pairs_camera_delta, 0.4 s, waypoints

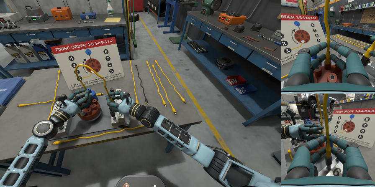R -150 23 538, -86 -35 38, 51 -64 57, 3, tips 18 -10 129, 19 9 129, -19 13 131, -19 -12 131. L -283 1 568, 42 -66 63, 91 31 -28, 4, tips 19 11 130, 19 -9 130, -19 -13 131, -19 12 131. Base. Head 0 49. Camera 590, 0 -66 -75

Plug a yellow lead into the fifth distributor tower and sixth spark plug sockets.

R: position x=+1 y=+12 z=+14 rotation rx=-0.1 ry=-0.3 rz=+0.3 grip=-3 thumb thumb_x=+0 thumb_y=+19 thumb_z=-10 index index_x=+0 index_y=-26 index_z=-16 middle middle_x=+0 middle_y=-33 middle_z=-19 ring ring_x=+0 ring_y=+31 ring_z=-19 | L: position x=+0 y=+0 z=+2 rotation rx=-0.1 ry=+0.0 rz=+0.0 grip=-4 thumb thumb_x=+0 thumb_y=-18 thumb_z=-9 index index_x=+0 index_y=+26 index_z=-16 middle middle_x=+0 middle_y=+30 middle_z=-17 ring ring_x=+0 ring_y=-29 ring_z=-17 | base forward=+0 left=+0 turn_left=+0.0
